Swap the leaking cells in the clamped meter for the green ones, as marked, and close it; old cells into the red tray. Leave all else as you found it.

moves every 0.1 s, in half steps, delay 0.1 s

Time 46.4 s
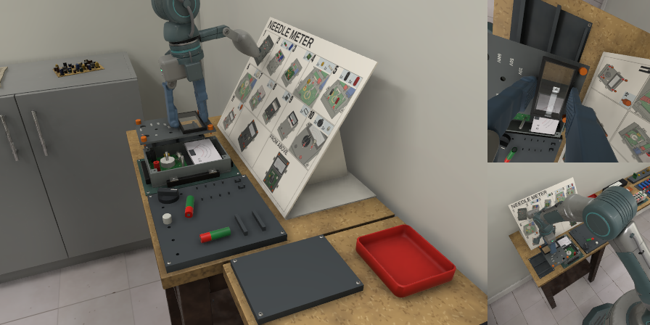C530 R468593469511599503593489536052e402469422

R467530574
R474534555
R484534532
R490528517
R495520505
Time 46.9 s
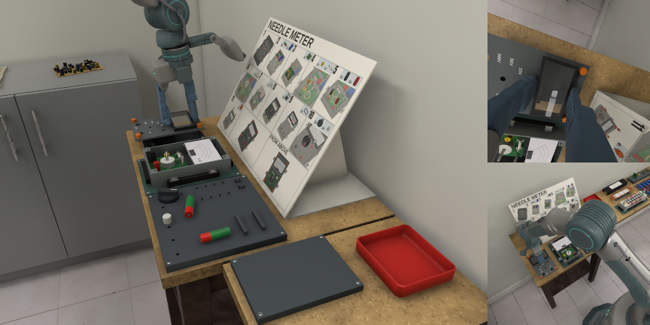C530 R462601481511599503593489536052e401475431

R498514501500500500500
hold
R499500498
hold
hold
R498500499500500500505
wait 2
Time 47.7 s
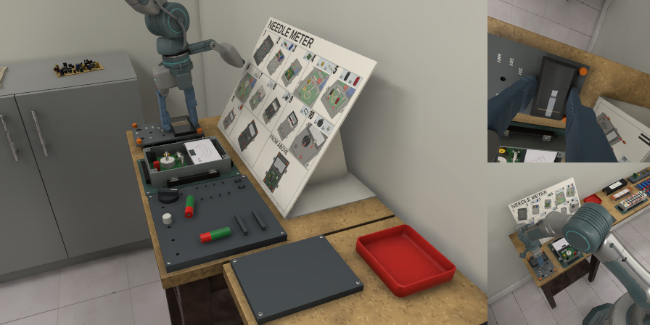C530 R462604482511599503593489536053e402477432

hold
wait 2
R499496498
R501490498
R501482498
R499476498
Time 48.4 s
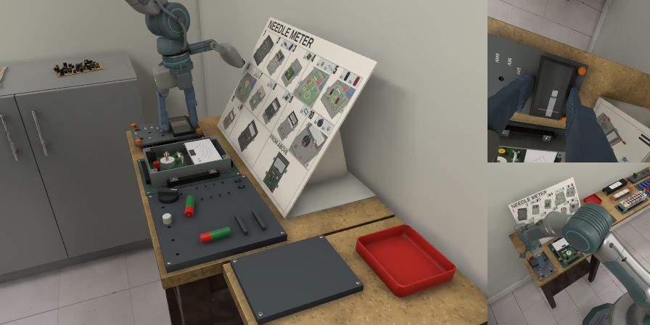C530 R462602482511599503593489536058e402476432

R502472491504500501500
R509472479511498501500
R519470457517498501506
R526474439519498503500
R533478424519498503500
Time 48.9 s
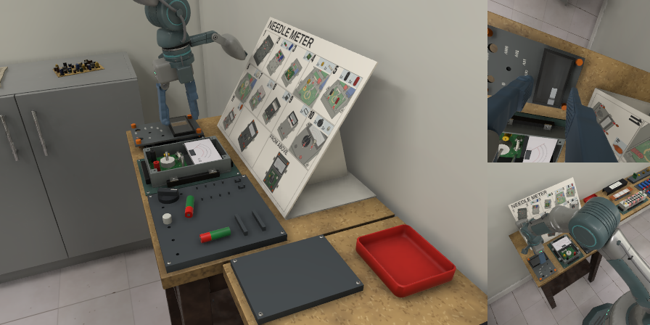C530 R465597477510599511592487536058e402470423

R537484417518498503500
R538488414518498503500
R536492415518496503500
R536496419519496503500
R531500425518498503500
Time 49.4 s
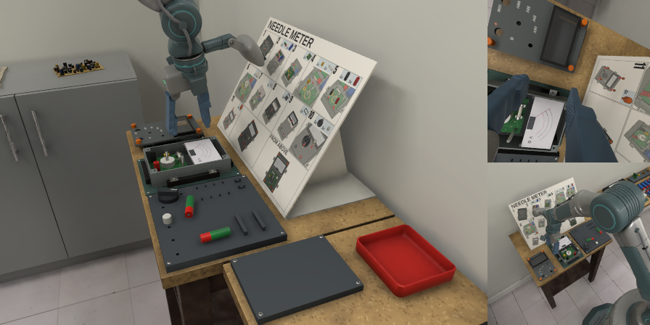C530 R474594457506596527592484536064e408467407

R526504439515498502500
R518508453513498501500
R510508470508498500500
hold
R499498498500500500500
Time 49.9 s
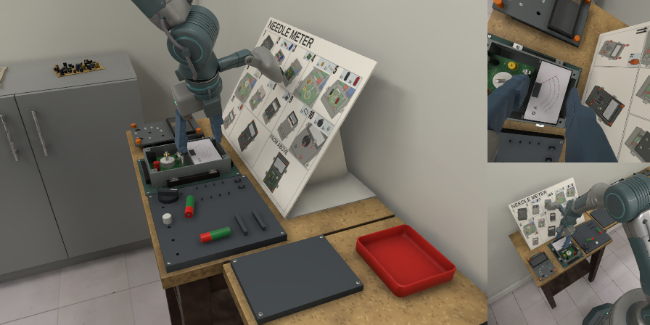C530 R480596444504592538592482535064e413469399

hold
hold
R496508499
R496518499
R496520499501500502500
